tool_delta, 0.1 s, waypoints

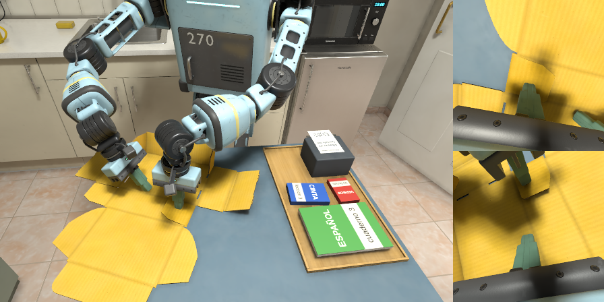R -212 594 542, 49 86 -14, -40 8 -91, 0. L -111 590 481, -2 100 -6, -97 -1 24, 0. Base. Camera 612, 2 64 77, 100 -3 0

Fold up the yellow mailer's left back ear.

R496499508501499499500 L500509480499500510500 B500500500
